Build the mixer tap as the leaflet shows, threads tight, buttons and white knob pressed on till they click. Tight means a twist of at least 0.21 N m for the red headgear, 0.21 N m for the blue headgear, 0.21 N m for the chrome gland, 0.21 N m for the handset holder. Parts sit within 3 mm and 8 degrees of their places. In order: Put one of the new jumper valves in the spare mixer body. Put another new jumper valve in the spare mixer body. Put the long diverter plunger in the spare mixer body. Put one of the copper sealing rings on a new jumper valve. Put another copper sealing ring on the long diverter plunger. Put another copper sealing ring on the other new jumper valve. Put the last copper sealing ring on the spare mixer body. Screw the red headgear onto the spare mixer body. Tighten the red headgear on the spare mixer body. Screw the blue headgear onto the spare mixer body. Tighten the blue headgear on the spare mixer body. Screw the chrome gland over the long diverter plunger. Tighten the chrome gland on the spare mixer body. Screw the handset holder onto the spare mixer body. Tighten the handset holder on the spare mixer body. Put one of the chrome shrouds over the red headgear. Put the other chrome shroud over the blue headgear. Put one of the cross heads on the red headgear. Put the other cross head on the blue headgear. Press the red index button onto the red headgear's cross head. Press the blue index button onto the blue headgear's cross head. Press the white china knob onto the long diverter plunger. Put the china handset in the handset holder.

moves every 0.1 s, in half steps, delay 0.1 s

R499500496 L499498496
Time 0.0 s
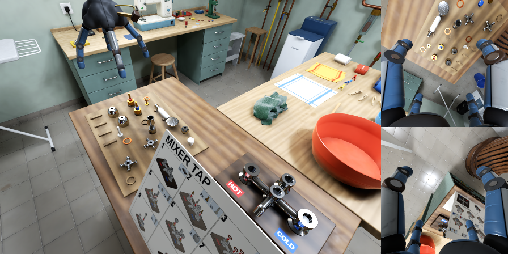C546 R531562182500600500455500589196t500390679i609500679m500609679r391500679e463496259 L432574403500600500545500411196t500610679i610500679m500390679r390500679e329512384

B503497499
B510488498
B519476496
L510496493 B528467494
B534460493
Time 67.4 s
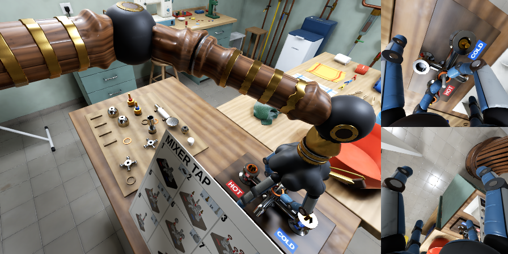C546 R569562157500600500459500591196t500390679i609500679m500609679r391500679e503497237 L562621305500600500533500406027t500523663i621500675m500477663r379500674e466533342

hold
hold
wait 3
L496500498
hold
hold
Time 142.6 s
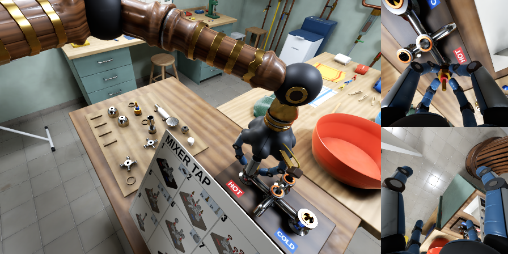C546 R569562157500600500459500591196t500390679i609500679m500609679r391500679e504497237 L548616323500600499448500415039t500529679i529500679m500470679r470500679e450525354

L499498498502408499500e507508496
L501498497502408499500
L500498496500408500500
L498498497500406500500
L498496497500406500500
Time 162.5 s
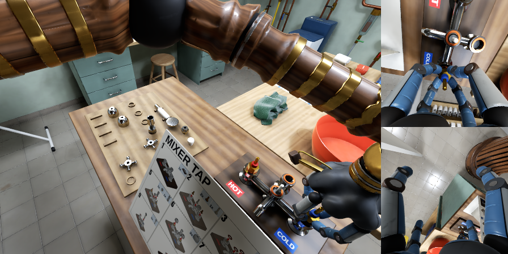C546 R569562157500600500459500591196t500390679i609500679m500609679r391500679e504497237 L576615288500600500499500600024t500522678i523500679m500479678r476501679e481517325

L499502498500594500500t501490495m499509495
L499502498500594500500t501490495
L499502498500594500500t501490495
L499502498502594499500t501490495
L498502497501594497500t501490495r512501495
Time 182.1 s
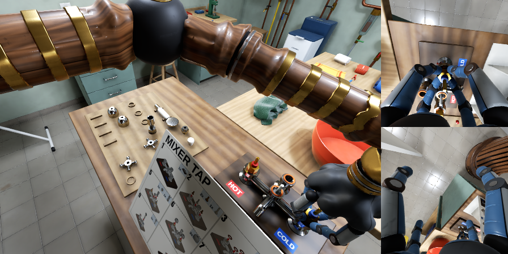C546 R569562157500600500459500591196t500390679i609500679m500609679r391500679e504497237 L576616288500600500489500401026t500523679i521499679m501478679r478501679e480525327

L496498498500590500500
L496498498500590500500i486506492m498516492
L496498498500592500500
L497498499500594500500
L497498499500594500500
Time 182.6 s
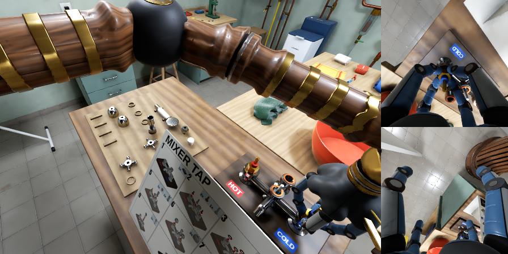C546 R569562157500600500459500591196t500390679i609500679m500609679r391500679e504497237 L576616288500600500416500446026t500523679i521499679m501478679r478500679e480526327

L496498500500594500500
L496498500500594500500
L497498499500578500500
L497498499500542500500
hold
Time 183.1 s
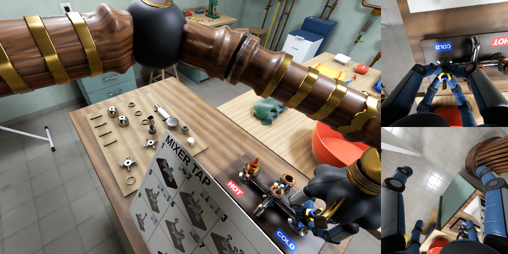C546 R569562157500600500459500591196t500390679i609500679m500609679r391500679e503497237 L576616288500600499402500521026t500523679i521500679m501478679r478501679e480527327

Lt500491496i488506494m497514493r511496495
Lt500492496i489506494m497513493r510496495
Lt500493497i490506495m497512494r509496496
Li490505495
Lt500495498i494503497m498508496r506498497
L497498499500496500500t500499500i499500500m500501500r501500500
L497498499500480500500t500501500i501500500m500499500r499500500
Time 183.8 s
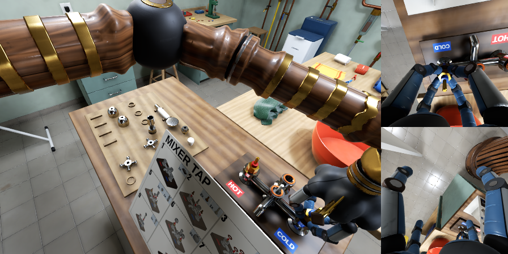C546 R569562157500600500459500591196t500390679i609500679m500609679r391500679e504497237 L576616288500600499403500526027t500524680i522500679m501477679r477500679e480527327

L497498499500448500500t500501500i501500500m500499500r499500500
L497500499500420500500t500502499i502500499m499498499r498500499
L497500499500410500500t500503499i502500499m499498499r497500499
L497498499500410500500t500505499i507500499m498495499r494500500
L497496499500410500500t500503500i507500500r495500500
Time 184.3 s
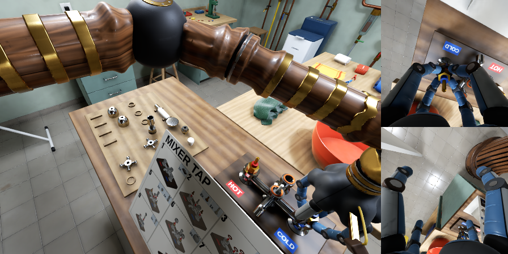C546 R569562157500600500459500591196t500390679i609500679m500609679r391500679e504497237 L576617288500600500407500463034t500527679i525500679m501474679r474500679e480526327

L499496498500410500500i506500500m499497500r497500500
L498498497500410500500i501500500
L498498497500410500500i499500500
L499496498500410500500
L498496501500410500500
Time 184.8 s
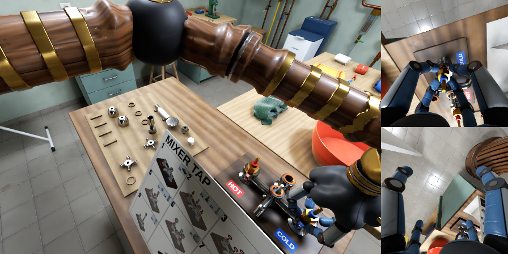C546 R569562157500600500459500591196t500390679i609500679m500609679r391500679e504497237 L576616288500600500469500405040t500530679i530500679m500470679r471500679e480525327

L497498499499410498500
L497498499499410498500
L497498499500410500500e506508494
L497498499500410500500
L498498497500410500500
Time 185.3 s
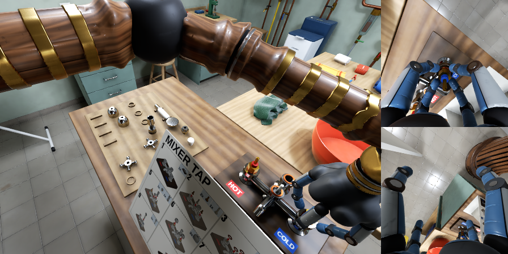C546 R569562157500600500459500591196t500390679i609500679m500609679r391500679e504497237 L576616288501600500554499416040t500530679i530500679m500470679r471500679e480524327

L499498498500410500500
L496498498500410500500
L497498499500410500500
L499498498500410500500
L499498498500410500500
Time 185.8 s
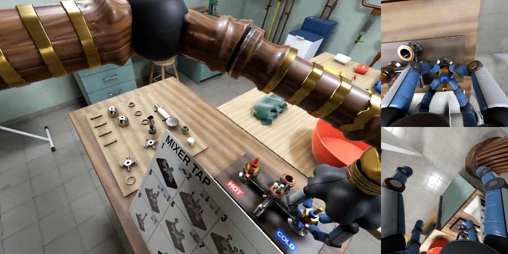C546 R569562157500600500459500591196t500390679i609500679m500609679r391500679e503497237 L576616288500600500599500488040t500530679i530500679m500470679r471500679e481523327

L497498499500410500500
L497496499500410500500
L499496498500410500500
L498498497500410500500
L496500498500410500500
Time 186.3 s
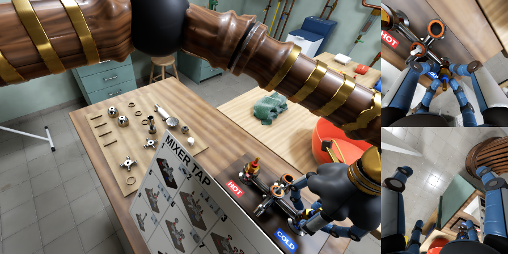C546 R569562157500600500459500591196t500390679i609500679m500609679r391500679e503497237 L576616288500600500572500569040t500530679i530500679m500470679r471500679e481521326

L497498499500410500500e509488488
L499498498498410501500e511464479
L499496498500408500500
L499496498500406500500
L496498498500406500500
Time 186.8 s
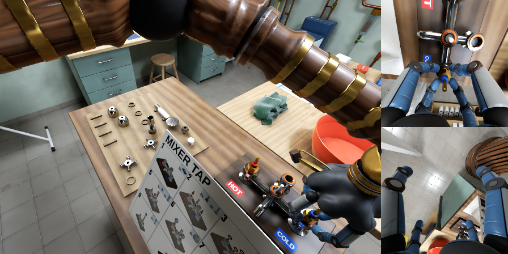C546 R569562157500600500459500591196t500390679i609500679m500609679r391500679e503497237 L576616288500600500491500600040t500530679i530500679m500470679r471500679e482513324

L498496501500406500500e512482481
L499496498500406500500
L497496499500432500500
L497498499500470500500
hold
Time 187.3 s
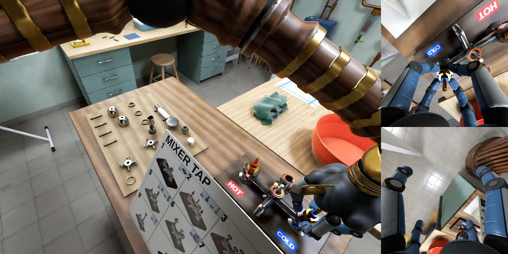C546 R569562157500600500459500591196t500390679i609500679m500609679r391500679e503497237 L576616288500600500424500565040t500530679i530500679m500470679r471500679e483508321

hold
hold
L497498499499504498500t500496499i497500500m500503500r503500500
L497498499499506498500t500494499i495500500m500505500r505500500
L497498499500508500500t500495500
L497498499500514500500t500496500i495500500m500505500r505500500
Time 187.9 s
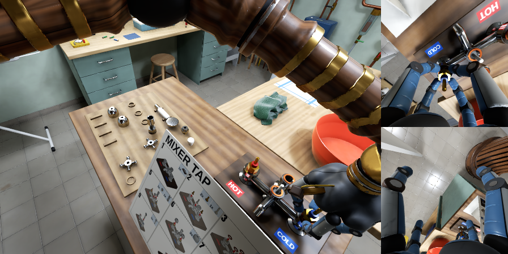C546 R569562157500600500459500591196t500390679i609500679m500609679r391500679e504497237 L576616288501600500425501566034t500526679i528500679m500472679r473500679e483508321

L499500498500546500500t500496500i495500500m500505500r505500500
L498500497500580500500t500498500i495500500m500505500r505500500
L496500498500594500500t500499499i499500499m501502499r501500499e496558516
L496500498500598500500t500496498i495500497m501506497r506500497e493588523
Re503506498 L497502499502598499500t500491496i490500495m501511494r512499494e495574515
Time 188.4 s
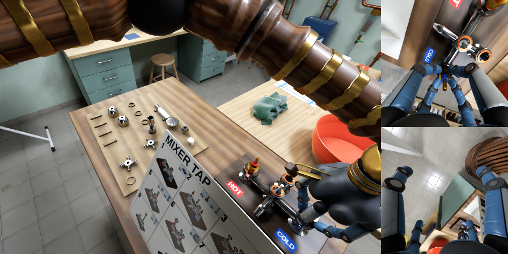C546 R569562157500600500459500591196t500390679i609500679m500609679r391500679e504497237 L576616288500600500461501592028t500524680i523500680m499476680r476501680e482514324

L497500499502596499500t500489495i487500494m502514493r515499493
L496498498502592499500m501514493r514500493
L498498497500590500500t500491495
L499498498500590500500
L496498498499590498500
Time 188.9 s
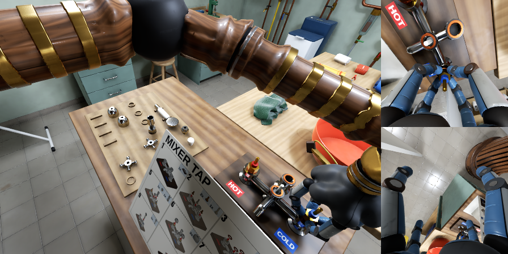C546 R569562157500600500459500591196t500390679i609500679m500609679r391500679e503497237 L576616288500600500550500587025t500522679i521501678m499478679r477500679e481523327

L496498498499590498500
L497498499502590499500
L496498498502590499500
L496498498500588500500
L497498499500588500500
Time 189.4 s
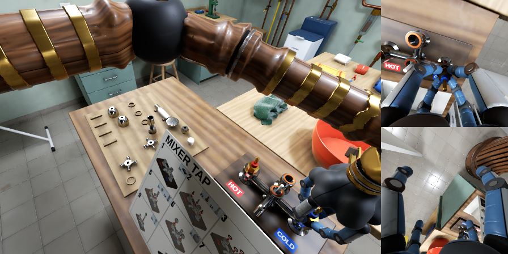C546 R569562157500600500459500591196t500390679i609500679m500609679r391500679e503497237 L576616288500600500600500508025t500523679i522501678m499478679r478500679e480524327

L496498498499590498500
L496498498499590498500
L496498498500590500500
L498498497500590500500
L496498498500590500500i488498494m500512494r513501493
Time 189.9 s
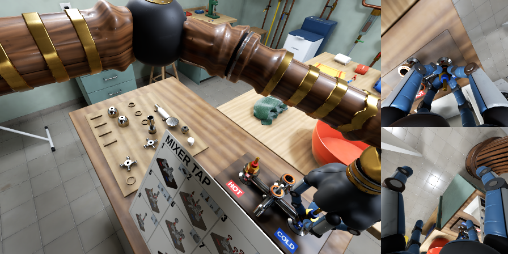C546 R569562157500600500459500591196t500390679i609500679m500609679r391500679e503497237 L576616288500600499570499429025t500523679i522501679m499478679r478500679e480526327

L496498498500590500500
L496498498500590500500
L496498498500590500500
L496498498500588500500
L496498498500588500500
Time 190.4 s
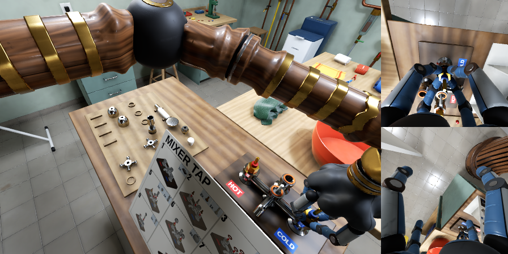C546 R569562157500600500459500591196t500390679i609500679m500609679r391500679e503497237 L576616288500600500490500401025t500523679i522500679m499478679r478500679e480527327

L497498499500590500500
L497498499500592500500
L497498499500594500500
L497498499500594500500
L497498499500594500500
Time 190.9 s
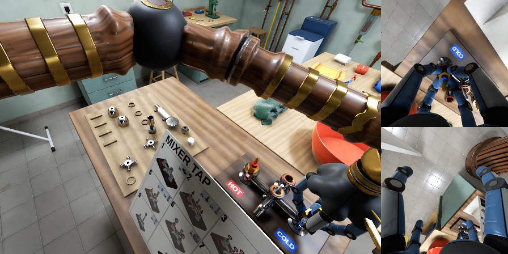C546 R569562157500600500459500591196t500390679i609500679m500609679r391500679e503497237 L576616288500600500416500446026t500522679i522500679m499477679r478500679e480527327

L497498499500594500500
L497498499500592500500
L497498499500564500500
L497498499500526500500
hold
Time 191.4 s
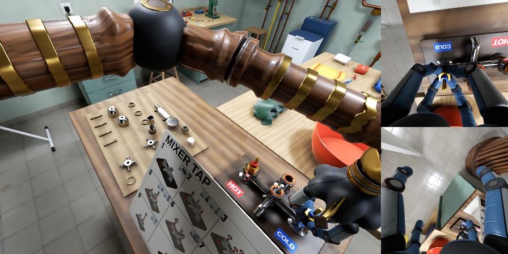C546 R569562157500600500459500591196t500390679i609500679m500609679r391500679e503497237 L576616288500600499403500524025t500522679i522500678m499477679r478500679e480528327

hold
L497498499502496499500t500494497i492500496m501509496r509501496
L497498499502488499500t500499499i498500499m500502499r502500499
L497498499500456500500t500501500i501500500m500499500r499500500
L497498499498424501500t500501500i501499500m499499500r499501500
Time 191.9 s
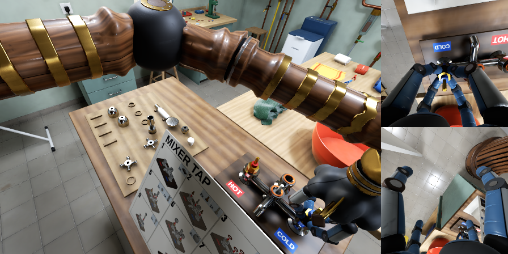C546 R569562157500600500459500591196t500390679i609500679m500609679r391500679e503497237 L576616288500600500403500523026t500523679i522501679m499477679r477500679e480528327

L497498499500410500500t500502500i502499500m499498500r498501500
L497498499500406500500t500503500i502499500m500498500r498501500
L499498498500406500500t500504500i505499499m500495499r495501499
L497498499500408500500t500504500i505499499m501496499
L496498498500408500500i504500500m501497500r497500500
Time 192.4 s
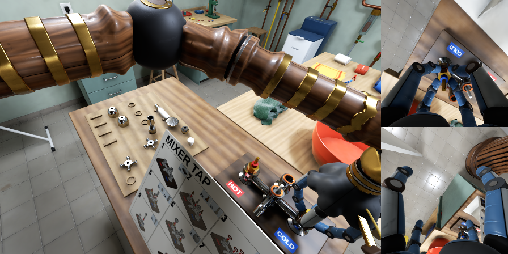C546 R569562157500600500459500591196t500390679i609500679m500609679r391500679e503497237 L576616288500600500418500443033t500527679i526500679m499474679r474500679e480527327

L497498499500406500500i501500500
L499498498500406500500
L499498498500408500500
L497498499500408500500
L497498499500408500500e502508496
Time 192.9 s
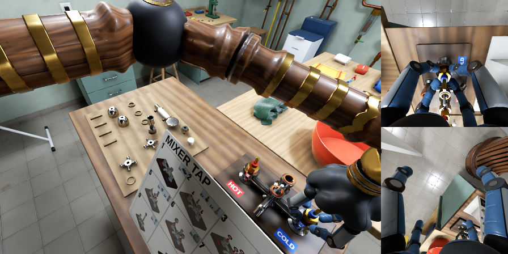C546 R569562157500600500459500591196t500390679i609500679m500609679r391500679e503497237 L576616288500600500495500400039t500529679i530500678m500471679r471500679e480526327

L497496499500408500500
L499496498500408500500
L499496498499406498500
L496500498500406500500
L497498499500408500500
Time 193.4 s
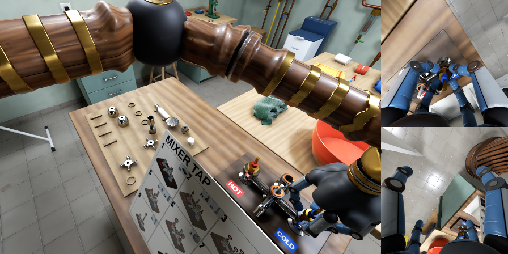C546 R569562157500600500459500591196t500390679i609500679m500609679r391500679e503498237 L576616288500600499576499435039t500529679i530500678m500471679r471500679e480525327

L498498497500408500500
L497498499500408500500
L497498499500408500500
L497498499500406500500e506508494
L499498498500406500500
